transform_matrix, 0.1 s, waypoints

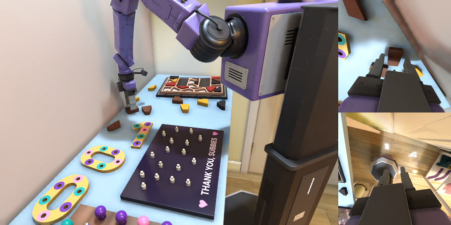R 353 -349 143, 0 0 -100, -21 -98 0, 33. L 430 437 39, 0 0 -100, 100 7 0, 55. Base. Camera -458 569 473, 82 -29 -49, -37 -93 -6
right matrix: 0.978 -0.211 0.004 0.353 -0.211 -0.978 -0.003 -0.349 0.004 0.002 -1.000 0.143; gripper: 0.033
left matrix: -0.073 0.997 -0.001 0.430 0.997 0.073 -0.001 0.437 -0.001 -0.001 -1.000 0.039; gripper: 0.055
base: 0.000 0.000 0.000

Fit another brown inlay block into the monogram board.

right matrix: 0.978 -0.211 0.004 0.353 -0.211 -0.978 0.003 -0.349 0.004 -0.003 -1.000 0.143
left matrix: -0.073 0.997 -0.001 0.430 0.997 0.073 -0.001 0.436 -0.001 -0.001 -1.000 0.035
base: 0.000 0.000 -0.001
